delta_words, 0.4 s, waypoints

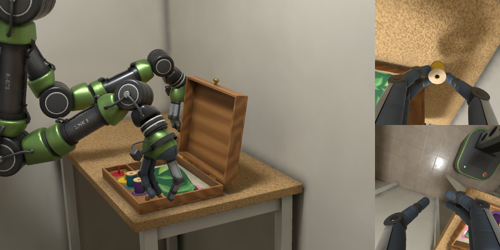R -79 552 1332, 0 100 0, -78 0 63, 30, tips 0 -24 145, 12 23 146, -12 23 147. L -25 575 1944, 7 100 -6, 83 -2 56, 22, tips 0 21 145, 12 -21 147, -12 -16 146. Base. Camera 674, -1 28 96, 100 4 0

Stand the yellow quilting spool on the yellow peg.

R right 0t500500500i500500500m500500500 L left 151 up 5 near 73 cw 3 tipleft 1 close 15t500490497i500510497m500507498 B500500500
